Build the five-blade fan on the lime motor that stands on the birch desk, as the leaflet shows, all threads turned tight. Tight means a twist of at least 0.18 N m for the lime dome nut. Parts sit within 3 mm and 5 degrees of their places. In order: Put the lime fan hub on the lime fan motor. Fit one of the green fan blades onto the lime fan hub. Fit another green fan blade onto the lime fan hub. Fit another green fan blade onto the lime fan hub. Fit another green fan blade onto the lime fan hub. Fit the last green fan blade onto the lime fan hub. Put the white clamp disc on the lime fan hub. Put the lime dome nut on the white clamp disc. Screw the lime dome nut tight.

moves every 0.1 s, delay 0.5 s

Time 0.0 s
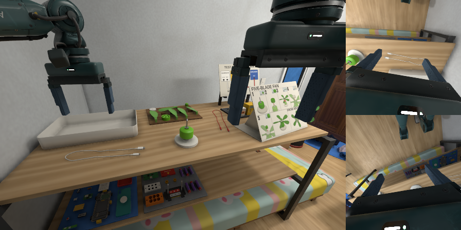C525 R534523300500600501400500490110e599490268 L437536338499600500401499490110e400495273 E495524

hold
B500499502
B501497506
B501493511
B502489517
B503486523
B504483529
B504480535
B505477539
B505474544
B506472548
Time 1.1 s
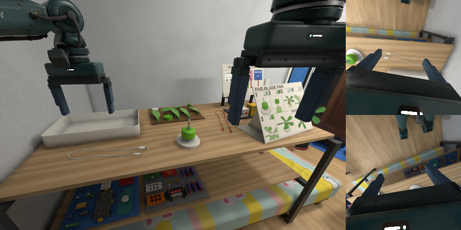C525 R534523300500600501400500490110e600490269 L437536338499600500401499490110e401495273 E495524

B507470552
B508468555
B508466558
B508464561
B508463563
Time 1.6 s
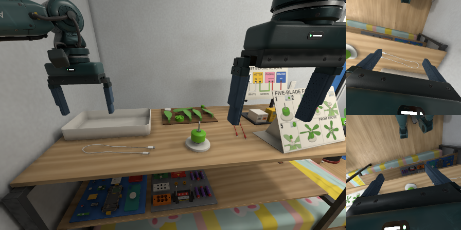C525 R534523300500600501400500490110e599490268 L437536338499600500401499490110e400495273 E495524

B509462564
B509462565
B509462566
B509462566
B510462566
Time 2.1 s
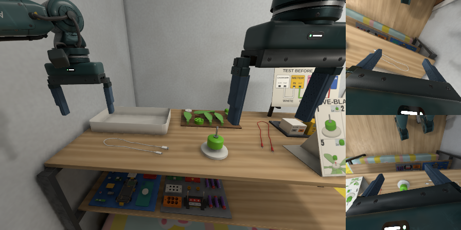C525 R534523300500600501400500490110e599490268 L437536338499600500401499490110e400495273 E495524

B509462565
B509463563
B508465560
B508467557
B507468555
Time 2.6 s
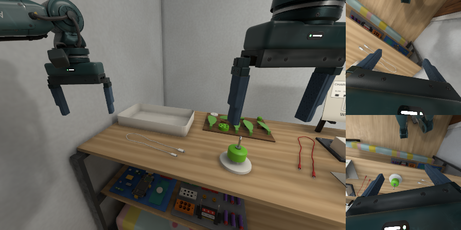C525 R534523300500600501400500490110e599490268 L437536338499600500401499490110e400495273 E495524

B507470551
B506472547
B505475542
B504478538
B504481533
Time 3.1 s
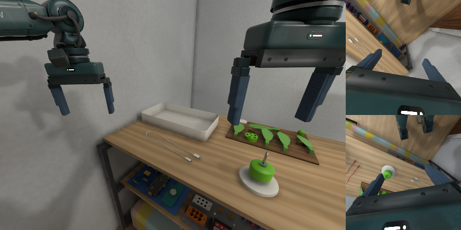C525 R534523300500600501400500490110e600490271 L437536338499600500401499490110e401495272 E495524

B504484528
B503487522
B502490516
B501494511
hold
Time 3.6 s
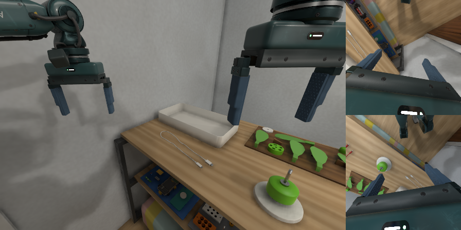C525 R534523300500600501400500490110e599490268 L437536338499600500401499490110e400495273 E495524

hold
hold
hold
hold
E487500
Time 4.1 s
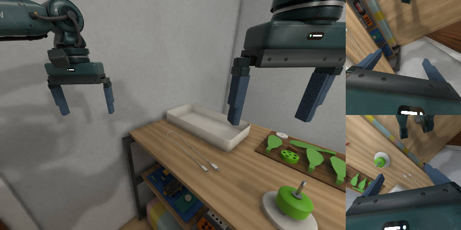C525 R534523300500600501400500490110e599490268 L437536338499600500401499490110e400495273 E495524

E460500
E426500
E395500
E374499
E369499
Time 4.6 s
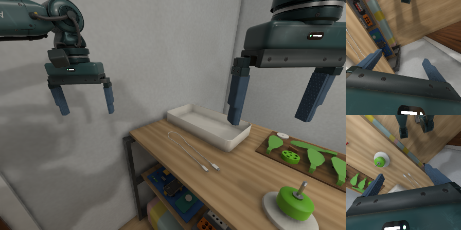C525 R534523300500600501400500490110e599490269 L437536337499600500401499490110e400495273 E495524

E381499
E407500
E444500
hold
hold
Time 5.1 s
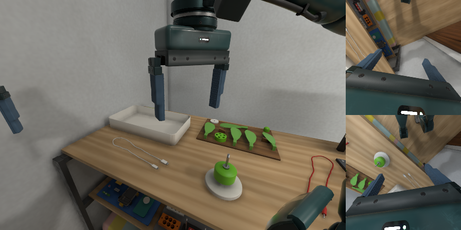C525 R497523310500600501416500446110e569490311 L394536299499600500416499446110e390495225 E468524

hold
hold
hold
hold
R500502505500503500470
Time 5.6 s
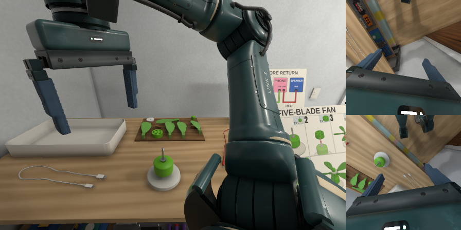C524 R466523304499600500443500418110e532490333 L374536254500600499443499418110e400495184 E445524

R501505511499507500500
R502509521499512499500
R502513530498518499500
R502517541498525499500e513515511
R503521550498530499500e513521515
R504523554498533499500e511527518
R504524556497534499500e511526515
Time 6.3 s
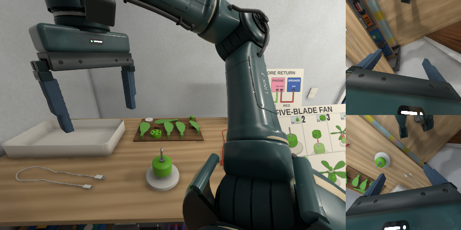C524 R465523305499600500441500419103e532492334 L374536253500600500444499417110e400495184 E445524

R503524557497535500500e510522511
R503524557498535500500e507524512
R503524557497535500500
R502525558497535501500
R502526557497534501500
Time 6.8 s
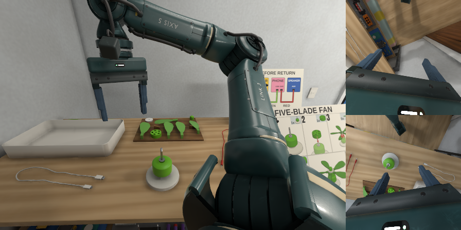C524 R467534329500600495409498458080e538502341 L374537253500600500444499417110e400495184 E445524

R502527556497535501500
R502530555497536501500
R501533554498535502500e493519508
R501537551498535502500e491521509
R501540549498535502500e491521507
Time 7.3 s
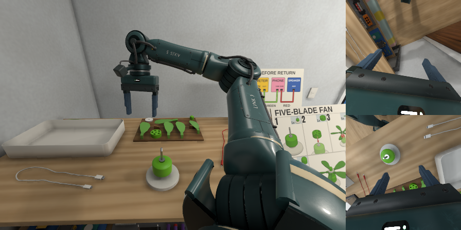C524 R468547360495599490403497523080e541514347 L374537253500600500444499417110e400495184 E445524

R501541546499534503500e490519507
R500540542500532504500e491518506
R500535534500527504500e492513504
R499529526499520504500e491511503
R498522515500512503500
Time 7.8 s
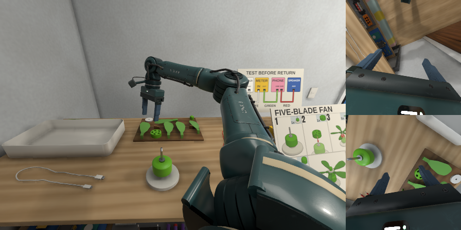C524 R469564390485598489437499578080e537523351 L374536253500600500444499417110e400495184 E445524

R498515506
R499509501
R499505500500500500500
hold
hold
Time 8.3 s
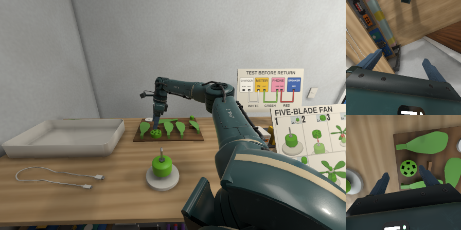C524 R470584410475597496486500599080e532531354 L374536253500600500444499417110e400495184 E445524

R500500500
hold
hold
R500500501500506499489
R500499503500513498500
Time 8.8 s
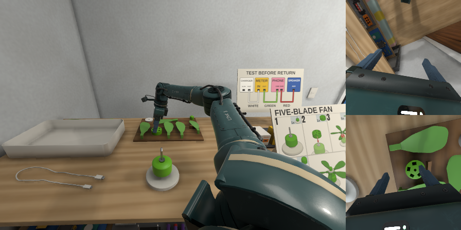C524 R469589412474597497490500600080e531533355 L374537253500600499444499417110e400495184 E445524

R500498506499523497500
R501498508499532496500
R501498509500538497500
R501498510501541498500
R501498510501542498500e497500499
R500497510502542499500e496503500
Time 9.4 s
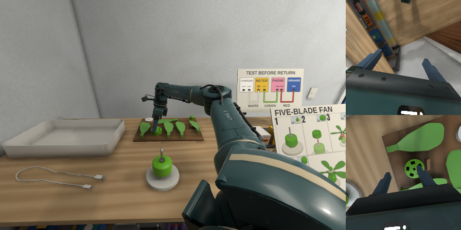C524 R469589413476597500504501600069e531533355 L374536253500600499444499417110e400495184 E445524

R501498509503540501500
R501498508504536502500
R501498506503527502500
R500499504502518502500
R500501503501509501500
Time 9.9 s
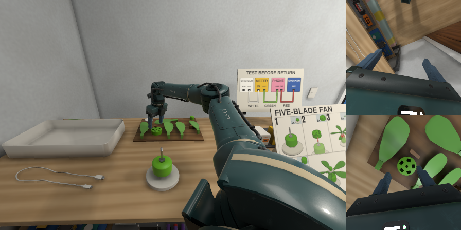C524 R470588418486598515570500571069e529531354 L374536253500600499444499417110e400495184 E445524

R500503501
hold
hold
hold
hold
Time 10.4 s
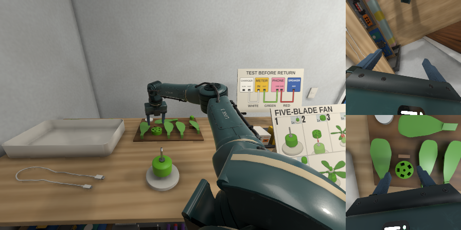C524 R470587421493597525596500527069e528531354 L374536253500600499444499417110e400495184 E445524

hold
R500507500
R500514499
R500521499
R501524500
R501521500
R500515500
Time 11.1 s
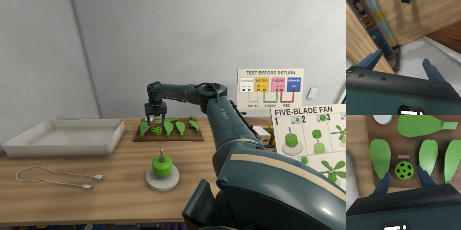C524 R470588421493597525596500527069e528531354 L374536253500600499444499417110e400495184 E445524

R500508500
hold
R500500500
hold
R500500500500500500460
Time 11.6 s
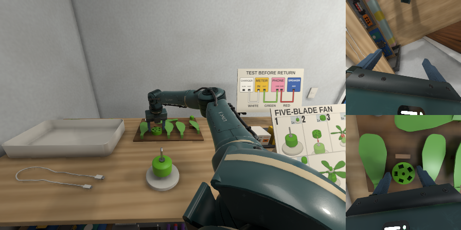C524 R470598421493597525596500527069e528535355 L374536253500600499444499417110e400495184 E445524

R500500500500500500460
R500500500500500500460
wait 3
R500500500500500500460
R500500500500500500490
R500500500500500500490
R500500500500500500490
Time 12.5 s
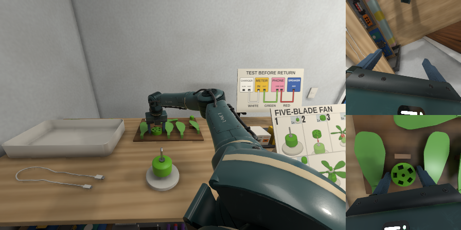C524 R470600421493597525596500527068e527535355 L374536253500600499444499417110e400495184 E445524

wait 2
R500499500
R500497500
R500494500
R500486500
R500477499500498500500
R500469493499488499500
R500465487497475497500
R500466480496463497500e512489497
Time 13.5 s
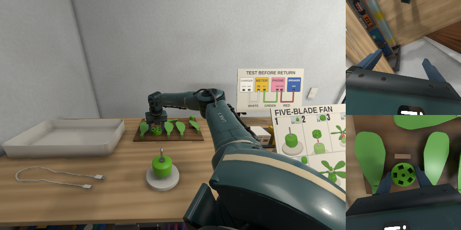C524 R470599421493597525596500527059e527535355 L374536253500600499444499417110e400495184 E445524

R500470475495455498500e513491497
R501471474496451499500e513494497
R501472473497450500500
R501473472498450502500
R502476471499450502500
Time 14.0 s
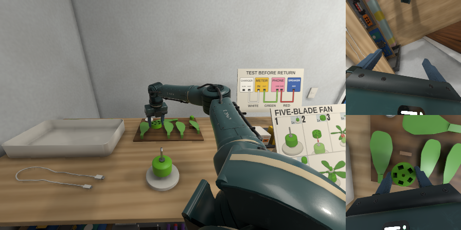C524 R470586418490597522589499545059e530531354 L374536253500600499444499417110e400495184 E445524

R503479469499450502500
R503483467499450502500
R504489466499451502500e507499498
R505493463499451502500e508500498
R506496461499450501500e506501499
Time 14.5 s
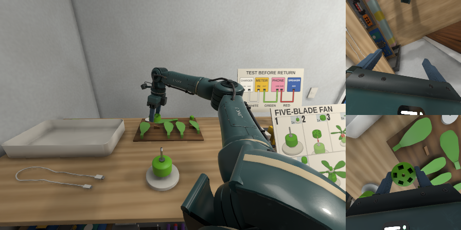C524 R471570404481598503521501598059e538528353 L374536253500600499444499417110e400495184 E445524

R506498461499450500500e504501499
R506499461499451500500e503500499
R507499462499451500500
R507498463499451500500
R507498464499452499500
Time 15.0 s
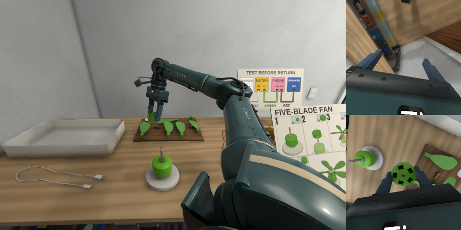C524 R473563388482597487441500580059e543529352 L374536253500600499444499417110e400495184 E445524

R506499468498458499500
R505501474497466499500
R503506485497479499500
R501509494498492500500
R500509498499498500500
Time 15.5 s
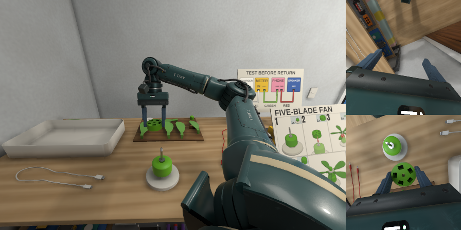C524 R477562364502597477400500490059e544529351 L374537253500600499444499417110e400495184 E445524

R500506500e502498499
hold
R500500500
hold
hold
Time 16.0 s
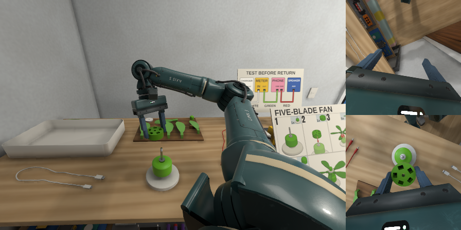C524 R480563353515597479419500442059e543530352 L374537253500600499444499417110e400495184 E445524

hold
R503501495501500500500
R506502490
R509503485501500501500
R511504483
R510504485500500501500
R508504488500500501500
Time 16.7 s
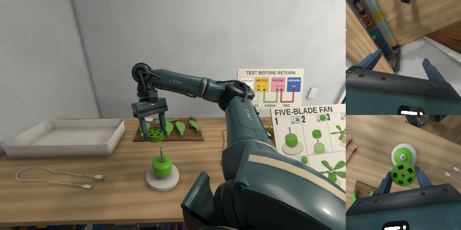C524 R480565353515597479419500442059e544530352 L374536253500600499444499417110e400495184 E445524

R505506493
R502507497
R500508499
R500509500
R500510500
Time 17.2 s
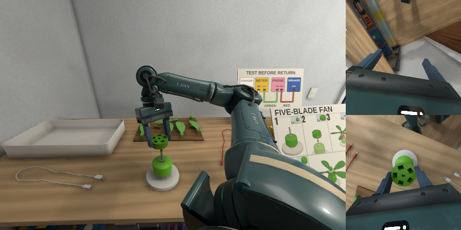C524 R484567346514597480419500442059e550533350 L374536253500600499444499417110e400495184 E445524

R500510500
R500507500
hold
hold
R500502501
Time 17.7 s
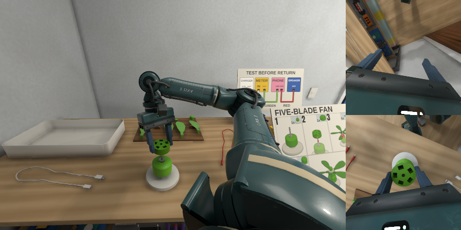C524 R486571344513597480419499442059e552535350 L374536253500600499444499417110e400495184 E445524

R499498501
hold
hold
hold
hold
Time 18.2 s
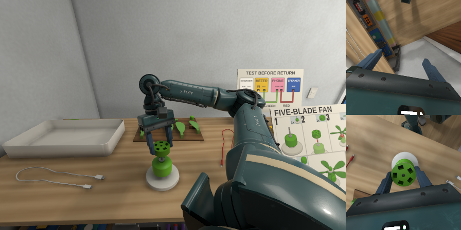C524 R486572344513597481419500442059e552535350 L374537253500600500444499417110e400495184 E445524

R500501501
R500503501
R500505500
R499506500
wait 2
R501502499
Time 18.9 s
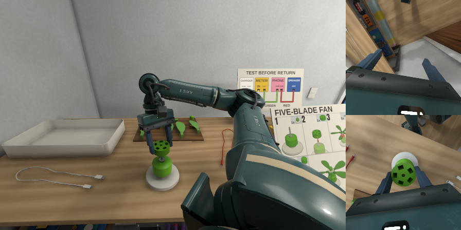C524 R486572344513597480419499442059e552535350 L374536253500600499444499417110e400495184 E445524

R501499498
R501498498
hold
hold
hold
R501502499
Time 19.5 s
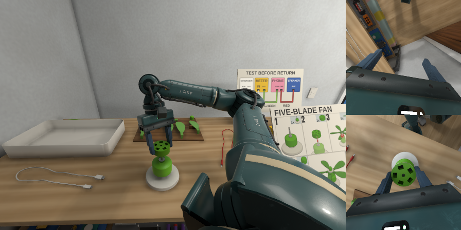C524 R486572344514597481419500442059e552535350 L374537253500600500444499417110e400495184 E445524

R501504499
R500505499
R500506499
hold
hold
R499502499
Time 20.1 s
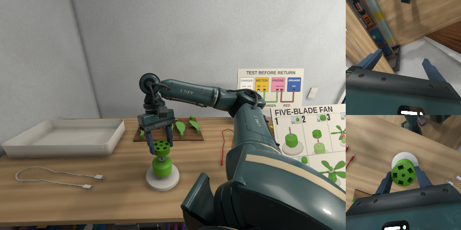C524 R486572344513597481419499442059e552535350 L374536253500600499444499417110e400495184 E445524

R498498500
hold
hold
hold
hold
R499501500
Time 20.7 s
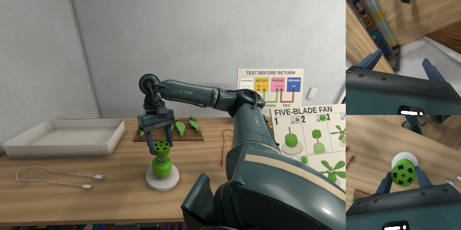C524 R485572344513597481419500442059e552535350 L374536253500600499444499417110e400495184 E445524

R499503500
R499505500
R499506500
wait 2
R501502500
R502498500
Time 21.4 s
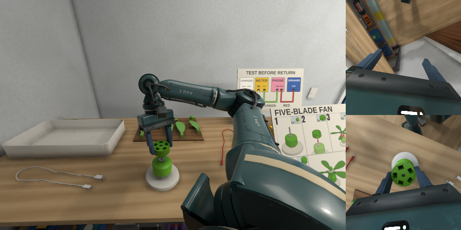C524 R485572344514597480419500442059e552535350 L374536253500600500444499417110e400495184 E445524

hold
hold
hold
hold
R501502500
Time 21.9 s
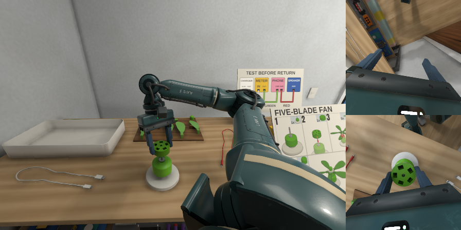C524 R486572344513597480419499442059e552535350 L374537253500600499444499417110e400495184 E445524

R501504500
R501505500
R501506500
hold
hold
R500502499
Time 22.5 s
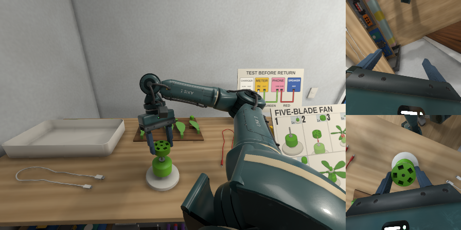C524 R486572344513597480419499442059e552536350 L374536253500600499444499417110e400495184 E445524

R499499498
R499498498
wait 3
R499501499
R499503499
R499505499
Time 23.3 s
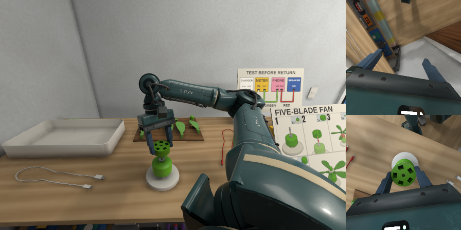C525 R486572344514597481419500442059e552536350 L374536253500600499444499417110e400495184 E445524

R500506499
hold
hold
R500502500
R501498501
hold
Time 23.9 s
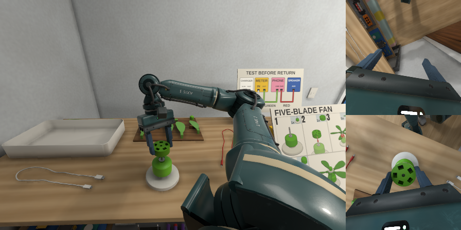C524 R485572344514597481419500442059e552536350 L374536253500600500444499417110e400495184 E445524

hold
hold
R500500501
R500502501
R500504501
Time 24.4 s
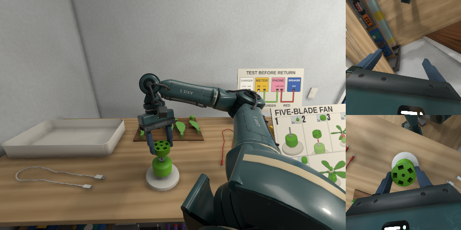C524 R486572344513597480419499442059e552536350 L374536253500600499444499417110e400495184 E445524

R500505500
R500506500
hold
hold
R500503501
R500501501e501496499
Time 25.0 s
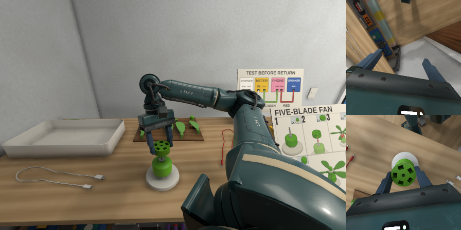C524 R486572344513597480419499442059e552536350 L374536253500600500444499417110e400495184 E445524

hold
R500501500
hold
hold
hold
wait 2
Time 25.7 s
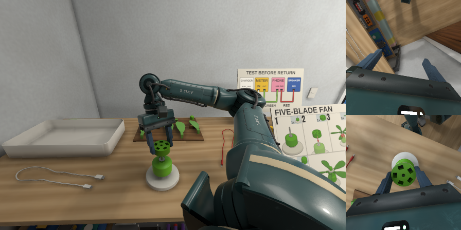C524 R486572344513597480419499442059e552535350 L374536253500600499444499417110e400495184 E445524

hold
R499501499
hold
R500501500
R501500500
R501500500
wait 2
R500500501
hold
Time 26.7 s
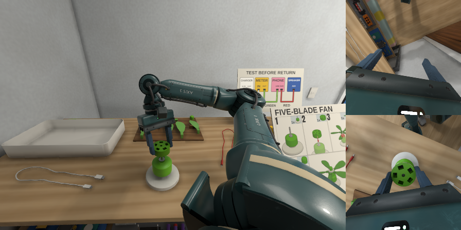C524 R486572344514597480419500442059e552535350 L374536253500600499444499417110e400495184 E445524

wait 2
R499500500
hold
R500501500
hold
R500502500
R500503500
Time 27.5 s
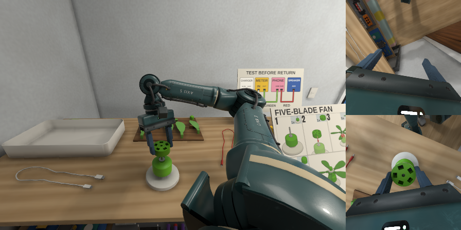C524 R486572344513597480419499442059e552535350 L374536253500600499444499417110e400495184 E445524

R500503500
hold
hold
hold
R500505500
